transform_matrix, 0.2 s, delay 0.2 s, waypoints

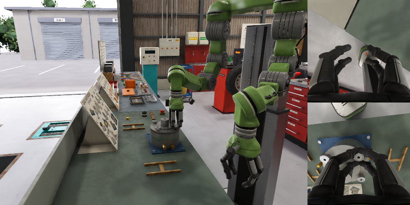R 466 -68 121, 0 0 -100, 42 91 0, 0, tips 19 -5 146, 18 5 146, -18 5 146, -18 -5 146. L 514 355 99, -1 0 -100, 18 -98 0, 37, tips 19 27 146, 18 -26 147, -18 -26 147, -18 27 146. Base. Camera 1040 719 519, -48 -83 -28, -87 50 -1
right matrix: -0.907 0.421 -0.001 0.466 0.421 0.907 -0.005 -0.068 -0.001 -0.004 -1.000 0.121; gripper: 0.000; thumb: 0.019 -0.005 0.146; index: 0.018 0.005 0.146; middle: -0.018 0.005 0.146; ring: -0.018 -0.005 0.146
left matrix: 0.984 0.178 -0.007 0.514 0.178 -0.984 -0.003 0.355 -0.007 0.002 -1.000 0.099; gripper: 0.037; thumb: 0.019 0.027 0.146; index: 0.018 -0.026 0.147; middle: -0.018 -0.026 0.147; ring: -0.018 0.027 0.146
base: 0.000 0.000 0.000

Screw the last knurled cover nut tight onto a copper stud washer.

right matrix: -0.159 0.987 -0.006 0.465 0.987 0.159 -0.005 -0.068 -0.004 -0.007 -1.000 0.121; thumb: 0.019 0.007 0.139; index: 0.018 -0.013 0.136; middle: -0.018 -0.015 0.136; ring: -0.018 0.014 0.136
left matrix: 0.984 0.178 -0.006 0.514 0.178 -0.984 -0.003 0.354 -0.007 0.002 -1.000 0.100; gripper: 0.038; index: 0.018 -0.027 0.146
